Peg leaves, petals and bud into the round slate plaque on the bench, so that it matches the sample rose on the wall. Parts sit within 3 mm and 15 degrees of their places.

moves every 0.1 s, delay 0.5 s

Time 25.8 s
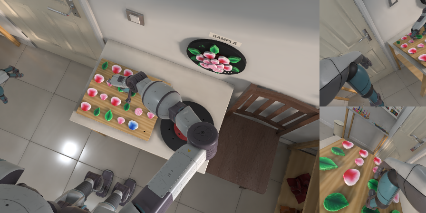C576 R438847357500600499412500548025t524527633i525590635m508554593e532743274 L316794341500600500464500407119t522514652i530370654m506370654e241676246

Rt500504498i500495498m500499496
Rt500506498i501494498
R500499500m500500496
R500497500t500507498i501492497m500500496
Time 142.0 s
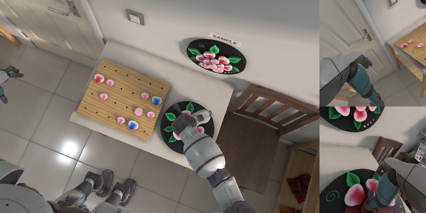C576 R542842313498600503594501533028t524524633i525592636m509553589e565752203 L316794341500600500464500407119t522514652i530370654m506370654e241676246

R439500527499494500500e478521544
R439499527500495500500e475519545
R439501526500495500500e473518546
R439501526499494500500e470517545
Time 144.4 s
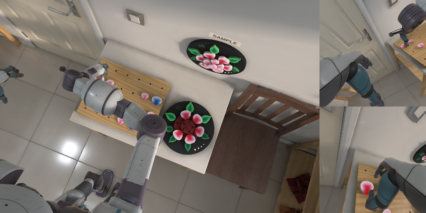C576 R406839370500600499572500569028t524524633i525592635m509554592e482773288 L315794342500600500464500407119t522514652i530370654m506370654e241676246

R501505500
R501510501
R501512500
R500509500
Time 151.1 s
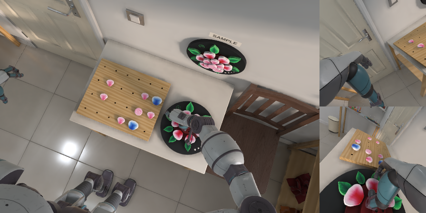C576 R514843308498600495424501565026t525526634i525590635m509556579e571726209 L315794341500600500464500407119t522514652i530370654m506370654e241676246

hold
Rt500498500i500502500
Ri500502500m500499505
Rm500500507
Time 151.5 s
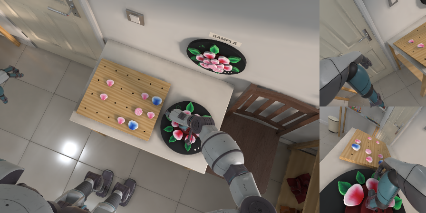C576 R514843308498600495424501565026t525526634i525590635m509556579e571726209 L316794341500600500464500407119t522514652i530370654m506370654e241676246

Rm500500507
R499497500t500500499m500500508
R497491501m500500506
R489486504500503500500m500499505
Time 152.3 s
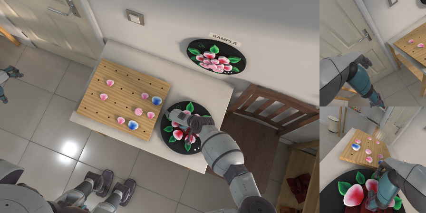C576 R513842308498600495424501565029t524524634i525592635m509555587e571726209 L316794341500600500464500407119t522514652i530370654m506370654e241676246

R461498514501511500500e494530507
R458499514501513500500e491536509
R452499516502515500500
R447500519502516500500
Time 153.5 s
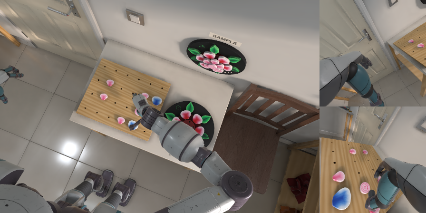C576 R466836325497600497463502593029t524524633i525592635m509555593e558750232 L316794341500600500464500407119t522514652i530370654m506370654e241676246

R451508516500514499500e445525533
R463510512500511499500e456519522
R480512506e473513511
R492512502501502499500e487508504
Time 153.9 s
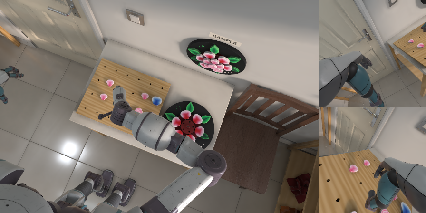C576 R436836336498600499494501600029t524524633i525592635m509555593e539767252 L316794341500600500464500407119t522514652i530370654m506370654e241676246

R499508500
hold
R500500500500500500500
hold
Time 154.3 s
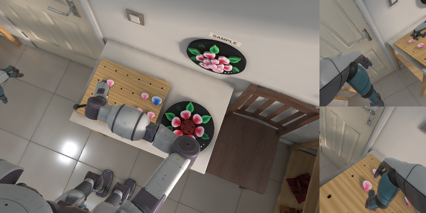C576 R415838343499600500515501599029t524524633i525592635m509555593e516778266 L315794342500600500464500407119t522514652i530370654m506370654e241676246

hold
R501505500499501500500
R501510500499502499500t500504500i500496500
R501511500t500501500i500499499
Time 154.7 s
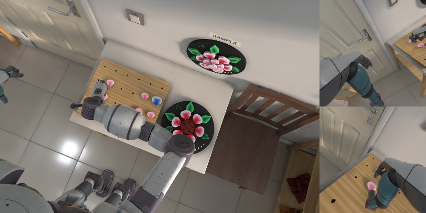C576 R413841344500600500517500599029t524524633i525592635m509555593e513780267 L316794341500600500464500407119t522514652i530370654m506370654e241676246

R500509501500500500500t500504500i500497499m500500498
R501507501t499502500i500498500m499500500
R500504500t500501500i500498500
Rt500503499i500496499m500499498
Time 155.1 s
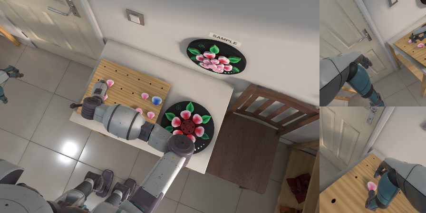C576 R413842344500600500518500598029t524524633i525592635m509555593e513780267 L315794341500600500464500407119t522514652i530370654m506370654e241676246

Rt500499500i500499500m500500501
Rt500502500i500498500m501500500
Rt500499501i500502501m500500502
Rt500501500i500499500
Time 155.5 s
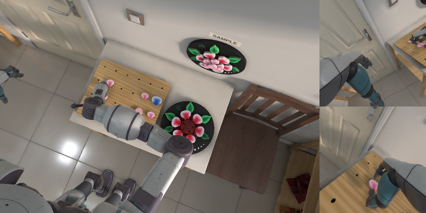C576 R413846344500600499519501598024t524527633i525589635m509555592e511782266 L315794341500600500464500407119t522514652i530370654m506370654e241676246

Rt500504500i501496500
Rt500505500i500495500
Ri500496500
Rt500499500i499500500
Rt500501499i500497499m500500498
Rt500504498i501495498m500499496
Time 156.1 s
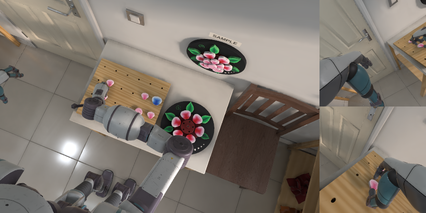C576 R413847344500600499519501598022t524529633i525587635m508554593e511782266 L316794341500600500464500407119t522514652i530370654m506370654e241676246

Rt500506498i501494498
Rm500500496
R500497500t500507498i501492498m500500496
R500493500m500500496
R500487500m500500496
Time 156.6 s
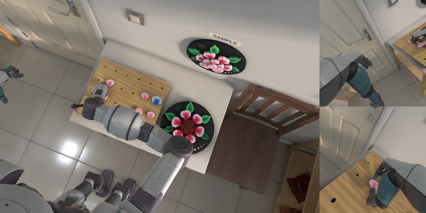C576 R413847344500600499519501598018t524531633i525584635m508554593e511782266 L316794341500600500464500407119t522514652i530370654m506370654e241676246

R502482500500499500500e505490505
R509477497500495500500m500500496e516484502
R518475492500489500500e530478494
R536480484499479500500t501507497m501500497e551470478
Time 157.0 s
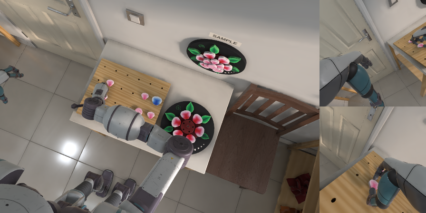C576 R413846344500600499519501598017t524531633i526584635m508554587e511782266 L316794341500600500464500407119t522514652i530370654m506370654e241676246

R551484478499469500500m500501498e568459464
R560491474500464500500e572452454
R561498473499463501500m500502498e565448453
R557500476499466501500e552447459
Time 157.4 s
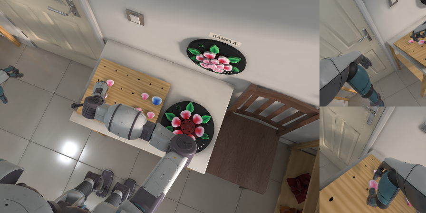C576 R415838343500600500513500599017t524531634i525583636m508554582e515778267 L315794342500600500464500407119t522514652i530370654m506370654e241676246

R550499479499469501500
R546499481498472501500
R541500483498476501500
R535500486499479501500e514459491
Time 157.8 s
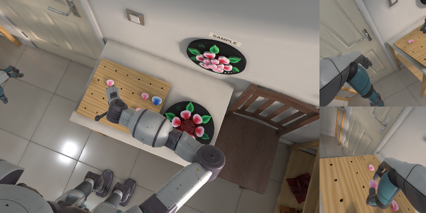C576 R437832334502600500468500595017t525531634i525583636m509555580e540762254 L316794341500600500464500407119t522514652i530370654m506370654e241676246

R532500487499480501500e510463496
R533500488498481500500e508473493
R534502487498481500500e508491485
R534500487499480500500e507508477
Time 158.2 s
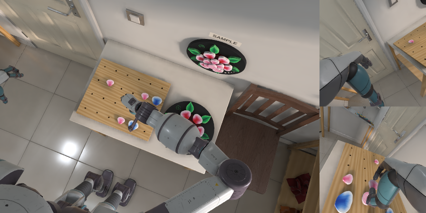C576 R458832325502600500431501572018t525531634i525583636m509556578e558741240 L315794341500600500464500407119t522514652i530370654m506370654e241676246

R534501485498480500500e506519474
R537501483498478500500e504523474
R547501479499472500500e502526473
R557501475499466500500e502517479
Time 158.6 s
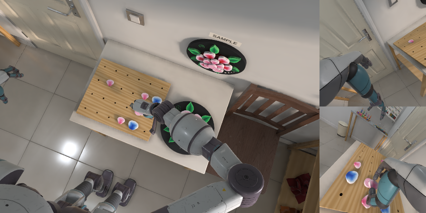C576 R472832319501600501413501549018t525531634i525583636m509556578e563727236 L316794341500600500464500407119t522514652i530370654m506370654e241676246

R562502473498463499500e501504490
R561503474498463499500e501497498
R552504478498467499500e500496502
R542508482498474499500e500499505
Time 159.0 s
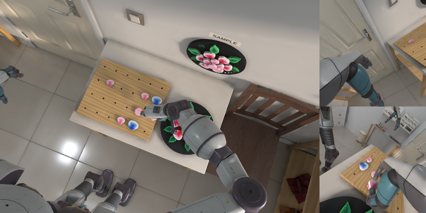C576 R487832312500600500402500518018t525532634i525583636m509556578e566733225 L316794341500600500464500407119t522514652i530370654m506370654e241676246

R527509489498483498500
R514510494498491498500
R505507498
hold
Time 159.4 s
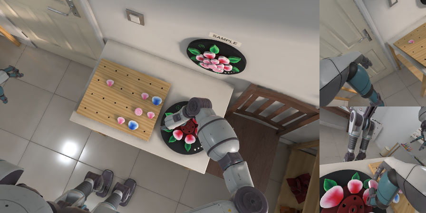C576 R512832301499600502406500466018t525532634i525583636m509556578e567736217 L316794341500600500464500407119t522514652i530370654m506370654e241676246

hold
hold
R500501500499499500500
R501502500499498501500
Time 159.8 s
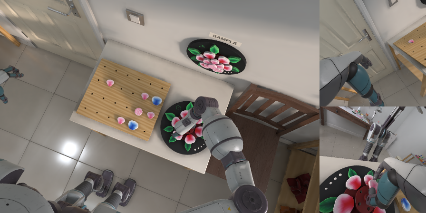C576 R522835297499600500415500447018t525532634i525583636m509556578e567736218 L316794341500600500464500407119t522514652i530370654m506370654e241676246

R501503501499498501500
R501503501499498501500
R500504501
R500505500500499500500
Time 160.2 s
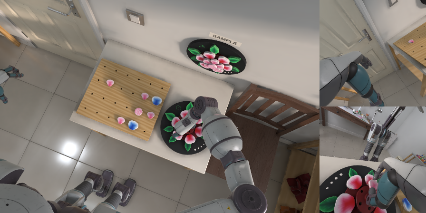C576 R522836297500600500416500446018t525532634i525583636m509556578e567736219 L316794341500600500464500407119t522514652i530370654m506370654e241676246

R500505500
R500505500t499507498i502492496
R500504500
hold
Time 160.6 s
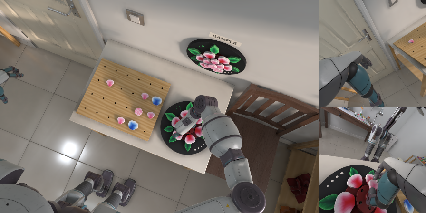C576 R522837297499600498418498444018t525532634i525583636m509556578e566737221 L316794341500600500464500407119t522514652i530370654m506370654e241676246

hold
hold
Rt500504499i500496499
Rt501500500i500500501
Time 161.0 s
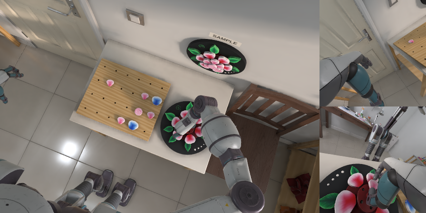C576 R522839297499600498418498443018t525531634i526583636m509556578e566739221 L316794341500600500464500407119t522514652i530370654m506370654e241676246

Rt500499500i500501500
hold
Rt500498500i500503500m500500502
Rt500497500i499505500m500499507
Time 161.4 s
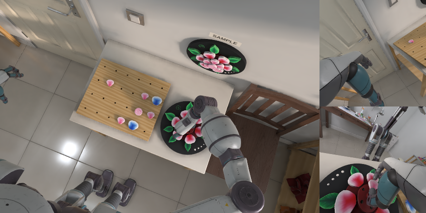C576 R522840297499600498418498443018t524531634i526583635m509556578e566739221 L316794341500600500464500407119t522514652i530370654m506370654e241676246

Rt500498499m500498509
Ri499502499m500498509
Rm500500507
Rm500500505
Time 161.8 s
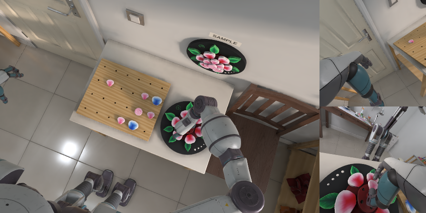C576 R522840297499600498418498443019t524530634i526584635m509556578e566739221 L316794341500600500464500407119t522514652i530370654m506370654e241676246

R497497501
R493492501500499500500
R479490503500495500500
R459492507500491500500e493500521
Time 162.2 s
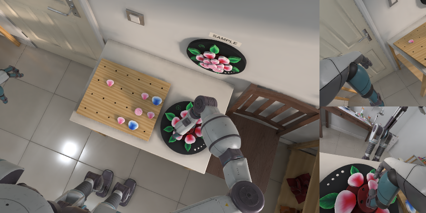C576 R522840297499600498418498443023t524528633i525588635m509554587e566739221 L316794341500600500464500407119t522514652i530370654m506370654e241676246

R442495510500488500500e488504532
R435497512500486500500m500501501e484508538
R431501511500486500500e480512543
R431500511501486500500e476511545
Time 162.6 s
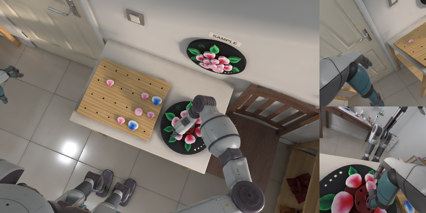C576 R521838297499600498418498443022t524528633i525588635m509554592e566738221 L316794341500600500464500407119t522514652i530370654m506370654e241676246

R432499511501486500500e472511546
R432499511501486500500e468511548
R431501510500486500500e464512548
R433501511500486500500e460512547
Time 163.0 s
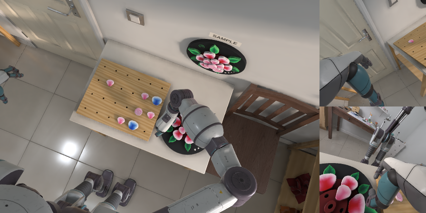C576 R495836301499600498431498428023t524528633i525588635m509554593e561740234 L315794341500600500464500407119t522514652i530370654m506370654e241676246

R440504510501487500500e460511541
R449508507501490501500e463511533
R465510505501493501500
R482512503500496501500
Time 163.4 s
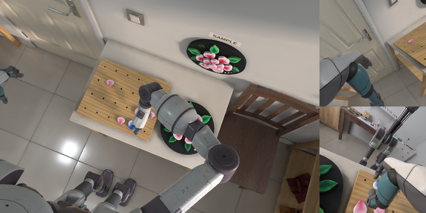C576 R466836306500600499448500415023t524528633i525588635m509555593e549745254 L316794341500600500464500407119t522514652i530370654m506370654e241676246

R493511501
hold
R500500500501500500500
hold
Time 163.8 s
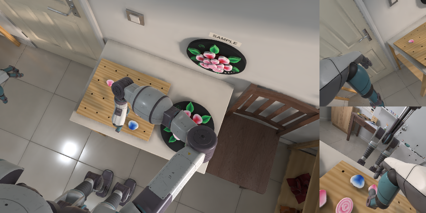C576 R444838309500600500462500407023t524528633i525588635m509555593e532750272 L315794342500600500464500407119t522514652i530370654m506370654e241676246

R500500500
R501503500
R502507501499500500500
R501510501
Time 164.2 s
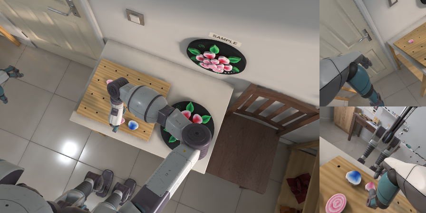C576 R439842310500600500465500406023t524528633i525588635m509555593e527753275 L316794341500600500464500407119t522514652i530370654m506370654e241676246

R500510501
R500507500
R500504499
R500502500
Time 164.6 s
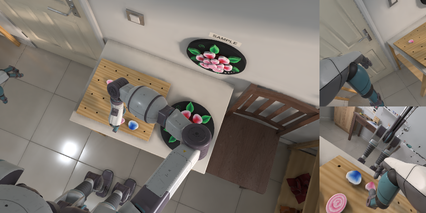C576 R439843310500600500466500406023t524528633i525588635m509555593e527753274 L315794341500600500464500407119t522514652i530370654m506370654e241676246

hold
hold
hold
Rt500504500i500497500
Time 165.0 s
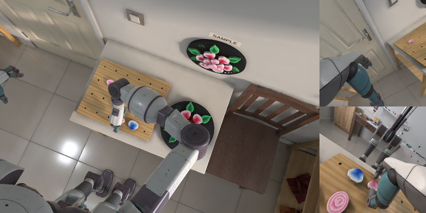C576 R439846310500600499466499406023t524528633i525588635m509555593e526755274 L316794341500600500464500407119t522514652i530370654m506370654e241676246

Rt500505500i500495500
hold
Rt500503500i500495500
Rt500498500i500499500
Rt501501499i501497499m500500498
Rt501504498i501495498m500499496
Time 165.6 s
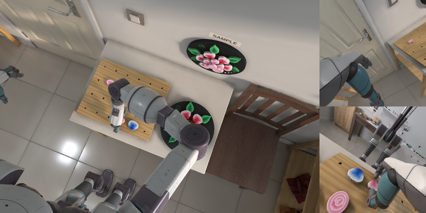C576 R439846310500600499466499406022t524529633i525587635m509555593e525755274 L316794341500600500464500407119t522514652i530370654m506370654e241676246

Rt501506498i501494498
R500498500t500507498i501492498m500500496
R500495499m500500496
R500490500i501492497m500500496
R500485500m500500496e503490503
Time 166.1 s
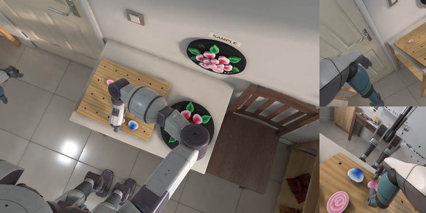C576 R439846310500600499466499406018t524531633i526583635m509555593e525755274 L316794341500600500464500407119t522514652i530370654m506370654e241676246

R504480499499503500500
R511477498499509500500m500500496
R525477496500519500500
R543482492500532500500m500500496e550488452
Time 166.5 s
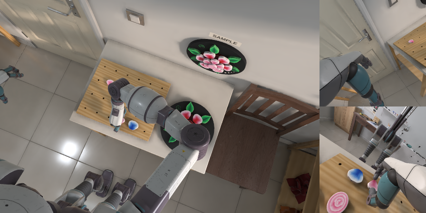C576 R439845310500600499466499406017t524531634i526583636m509554587e526755274 L316794341500600500464500407119t522514652i530370654m506370654e241676246

R556488490500542500500e558488434
R561494488500546501500e556489423
R562498488501547501500m500501499e549488417
R563500488501549501500e542486414
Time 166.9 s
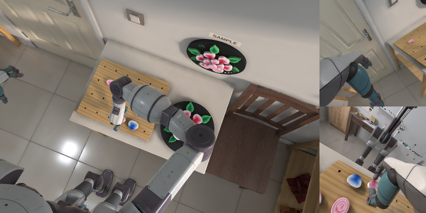C576 R442836310500600499457499410017t524531634i525583636m509554582e530751273 L315794342500600500464500407119t522514652i530370654m506370654e241676246

R564499488501550501500e535483414
R564501487501550501500e527481417
R565500488501549500500e519478421
R565499488501550500500e513476427
